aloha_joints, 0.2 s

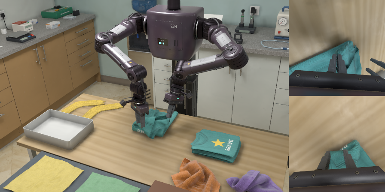R joints 86 12 -107 82 -72 -2 13, 478 -20 88, 0 -1 -100, -55 -84 0, 36. L joints 82 39 -118 130 -53 -46 57, 349 87 83, 38 -15 -91, 85 -33 40, 3. Torso joints 811. Base. Camera 1674 653 985, -78 -42 -47, -45 89 -5
[1.440, 0.685, -2.067, 2.263, -0.917, -0.808, 0.995, 0.03, 1.498, 0.208, -1.872, 1.424, -1.250, -0.032, 0.234, 0.33, 0.811, 0.000, 0.000, 0.000]

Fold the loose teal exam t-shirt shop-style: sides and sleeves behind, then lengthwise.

[1.440, 0.686, -2.067, 2.263, -0.915, -0.809, 0.993, 0.03, 1.490, 0.162, -1.888, 1.401, -1.231, -0.032, 0.163, 0.33, 0.811, 0.000, 0.000, 0.000]
